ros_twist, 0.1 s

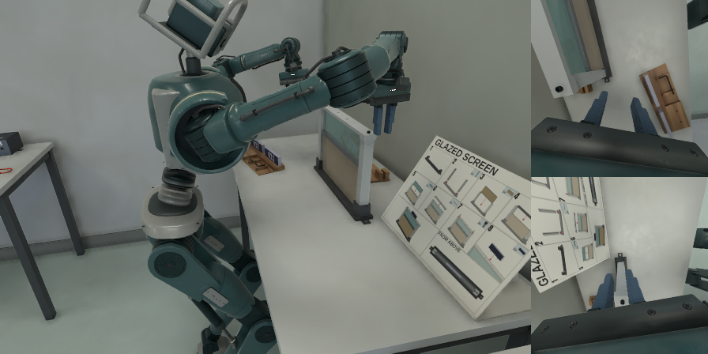R 496 -151 316, 0 0 -100, -99 -14 0, 22. L 403 356 283, 8 -15 -99, -89 43 -14, 42. Base. Camera 49 -962 608, 14 89 -43, 98 -18 -5

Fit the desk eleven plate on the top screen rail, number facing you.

right_twist: {linear: {x: 0.000, y: 0.000, z: 0.000}, angular: {x: 0.00, y: 0.00, z: 0.00}}
right_gripper: {position: 0.022}
left_twist: {linear: {x: -0.094, y: 0.070, z: -0.176}, angular: {x: -0.23, y: 0.13, z: 0.58}}
left_gripper: {position: 0.042}
cmd_vel: {linear: {x: 0.000, y: 0.000}, angular: {z: 0.00}}
